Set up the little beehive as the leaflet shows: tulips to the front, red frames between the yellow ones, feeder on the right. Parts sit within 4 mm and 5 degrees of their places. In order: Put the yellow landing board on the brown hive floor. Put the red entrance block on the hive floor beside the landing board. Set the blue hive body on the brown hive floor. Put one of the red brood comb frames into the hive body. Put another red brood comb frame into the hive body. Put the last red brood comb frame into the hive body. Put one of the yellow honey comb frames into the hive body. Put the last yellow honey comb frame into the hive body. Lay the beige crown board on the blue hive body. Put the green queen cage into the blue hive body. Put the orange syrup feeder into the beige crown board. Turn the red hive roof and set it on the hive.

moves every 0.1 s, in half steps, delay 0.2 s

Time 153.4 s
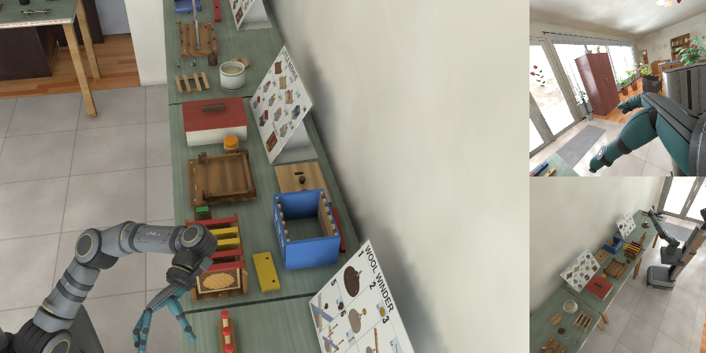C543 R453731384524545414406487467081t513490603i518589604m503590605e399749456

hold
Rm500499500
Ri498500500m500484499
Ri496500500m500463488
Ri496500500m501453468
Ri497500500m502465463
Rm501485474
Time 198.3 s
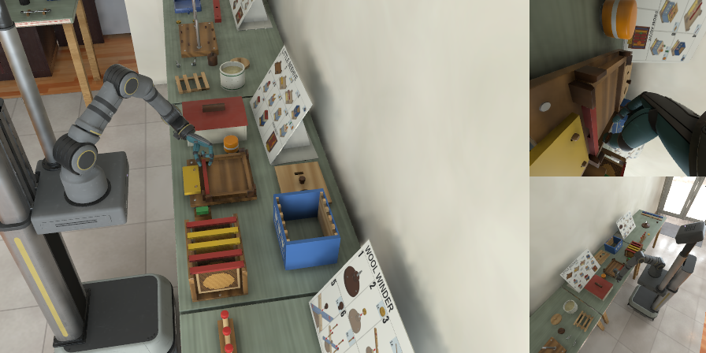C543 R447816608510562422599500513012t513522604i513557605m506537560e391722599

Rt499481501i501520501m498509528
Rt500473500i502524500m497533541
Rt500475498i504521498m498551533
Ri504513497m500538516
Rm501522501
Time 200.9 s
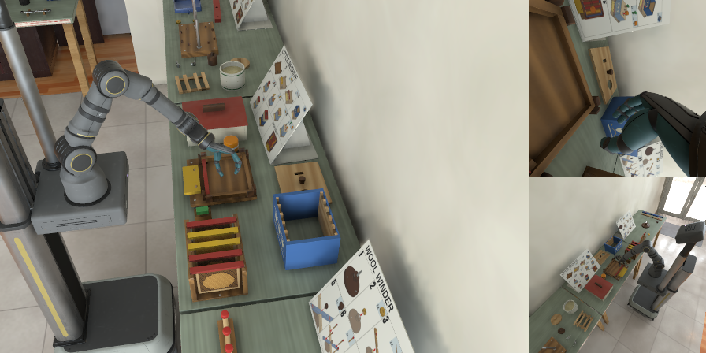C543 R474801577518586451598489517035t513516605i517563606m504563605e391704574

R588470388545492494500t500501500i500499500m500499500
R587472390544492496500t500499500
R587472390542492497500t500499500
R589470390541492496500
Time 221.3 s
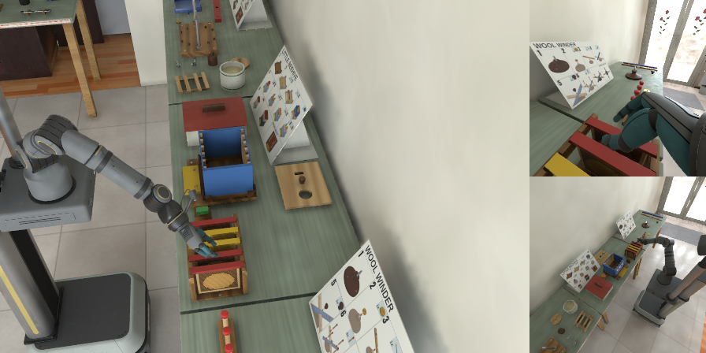C543 R465793487566574513519500402017t513519605i513559605m505536563e365717523

R501506493
hold
hold
hold
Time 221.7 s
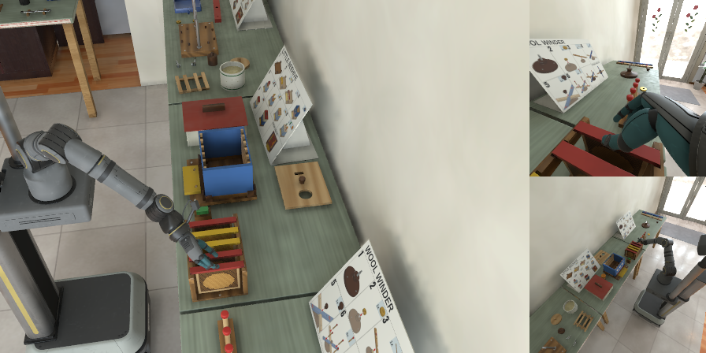C543 R466796483567573511517500401017t513519605i513559605m505536563e366720521

hold
hold
R500498503
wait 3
R500504500
R499518501
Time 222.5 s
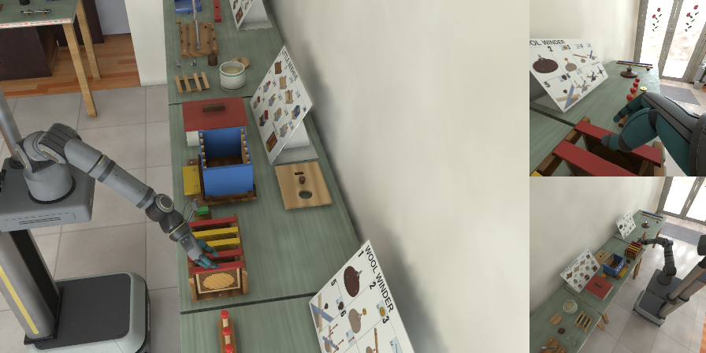C543 R466796484567573511517500401017t513519605i513559605m505536563e366719522

R499536501499502499500
R499544501
R501540501
R501526501
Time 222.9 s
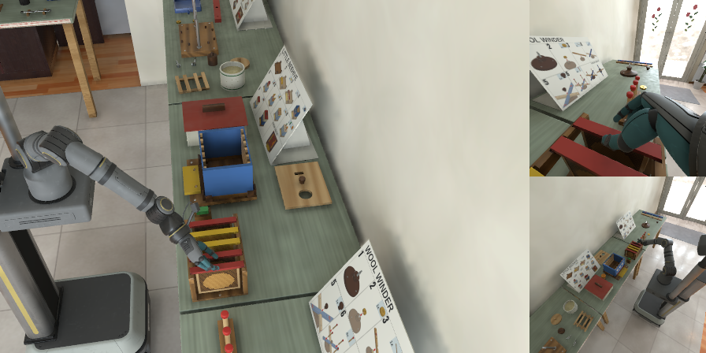C543 R466801484567573511516500401017t513519605i513559605m505536563e367722520

hold
hold
hold
Rt500505500i500497500
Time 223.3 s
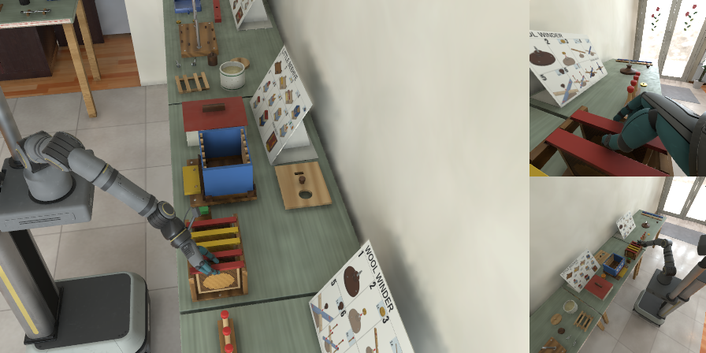C543 R466804484567573510516500401017t513519605i513559605m505536563e368724519

Rt500507500i500494500
Rt500507500
Rt500506500i500494500
Rt500502500i500498500
R500500500t500505498i501494498m500500499
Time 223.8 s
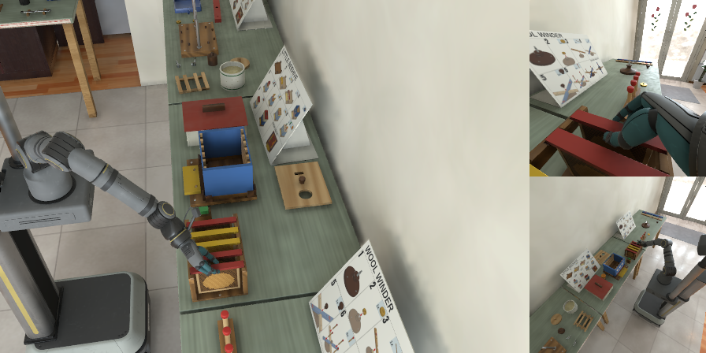C543 R466804484567573510516500401009t513525605i512555606m505536563e367724519

R500496500t501508497i502492497m500500497
R500480500
R500456500t501509498i501492498m500500497
R500426500m500500497
R500404500t501508498e479448532
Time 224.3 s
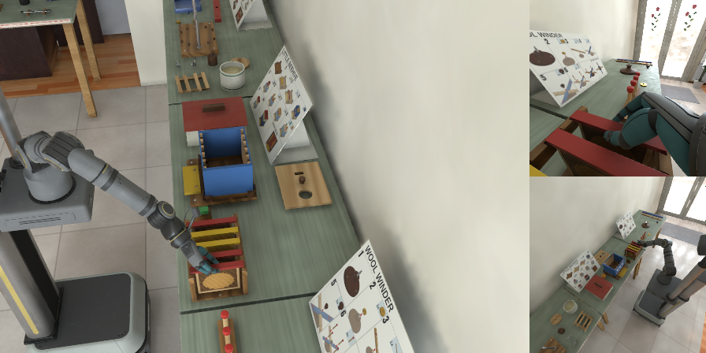C543 R466803484567573510516500401007t513526604i513554605m505537560e367722520

R500382500e474442538
R500372503m500500497e467444537
R501372520
R500382543
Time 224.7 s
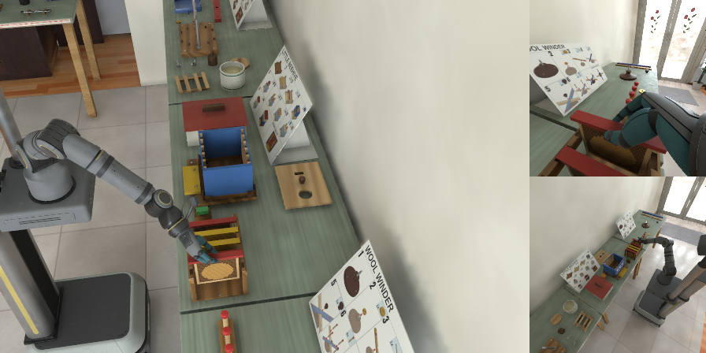C543 R466787483567573510515500401007t513526605i513554605m505537557e363713526

R499410577
R498438605
R498464626
R497476636
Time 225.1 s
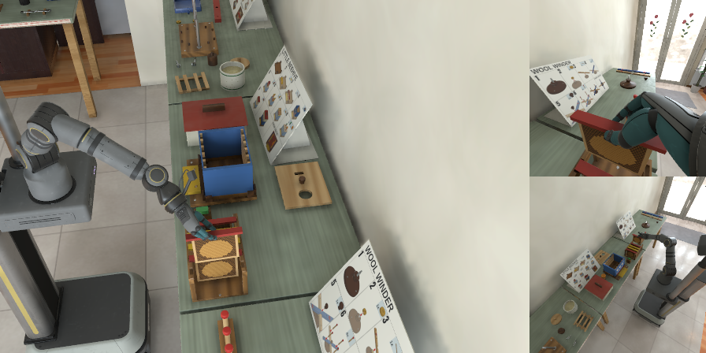C543 R466768491568573510516499401007t513526605i513554605m505537555e358705533

R496484638
R497486639
R499488638
R499488638
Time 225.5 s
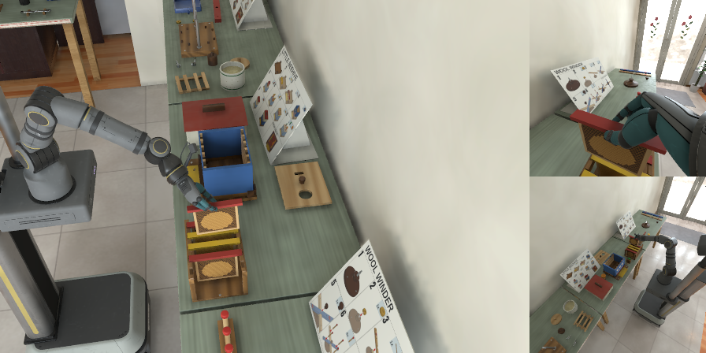C543 R465764514568573510516499401007t513526605i513554605m505537555e355701542

R499488638
R499488638
R499488638
R499488638
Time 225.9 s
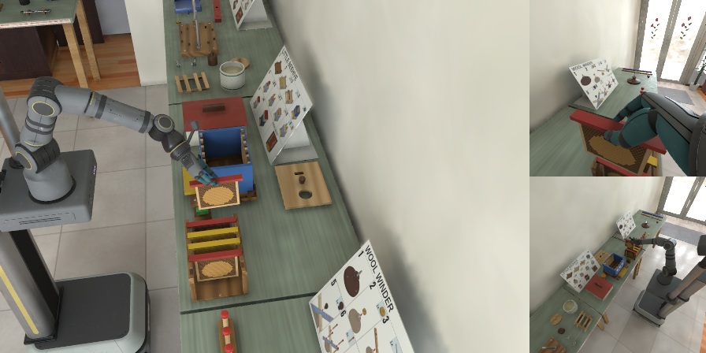C543 R465762537568573510516499401007t513526605i513554605m505537555e356699548

R497488639
R499488638
R497488636e537520527
R497490636
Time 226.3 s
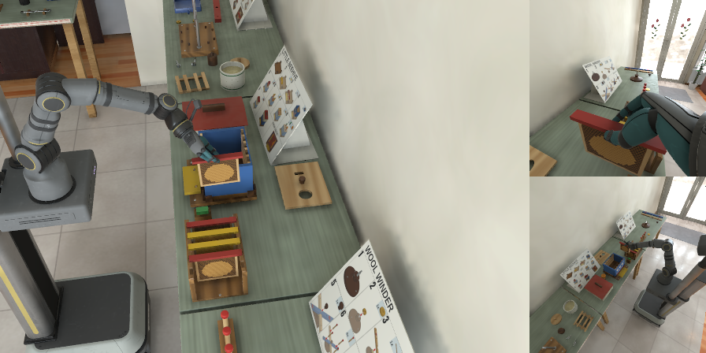C543 R464760560567573510516499401007t513526605i513554605m505537555e359701554

R497490636
R497490636
R498492632
R498496626
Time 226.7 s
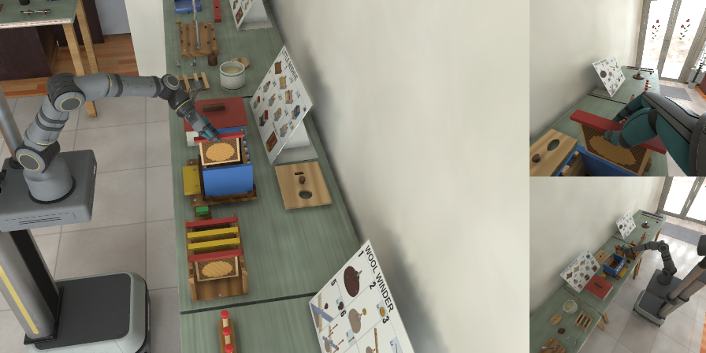C543 R464759583567573510516499401007t513526605i513554605m505537555e367705560

R499504613
R497510597
R497520572
R499526550
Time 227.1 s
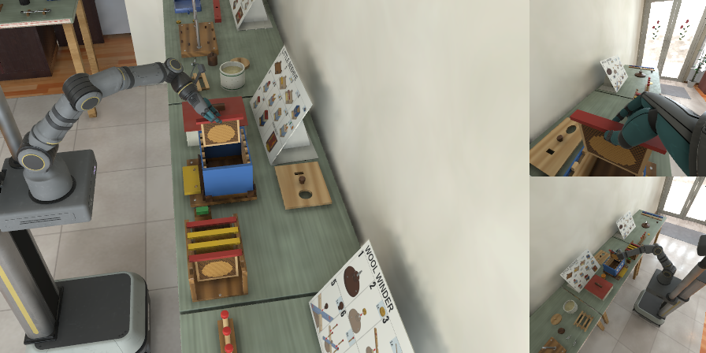C543 R464758604567573510515499401007t513526605i513554605m505537555e373712570

R499522528
hold
hold
hold
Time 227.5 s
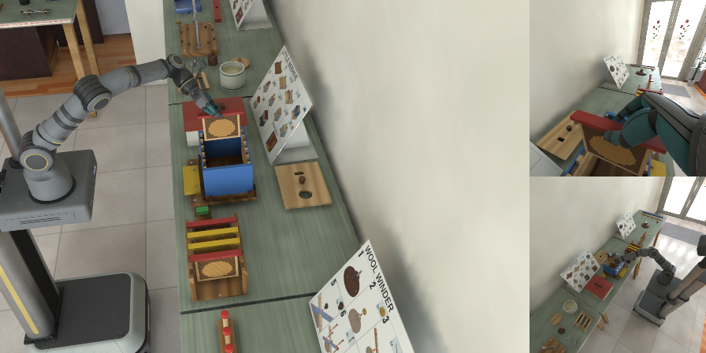C543 R463762613567573510516499401007t513526605i513554605m505537555e376716575

hold
hold
R501498496
hold
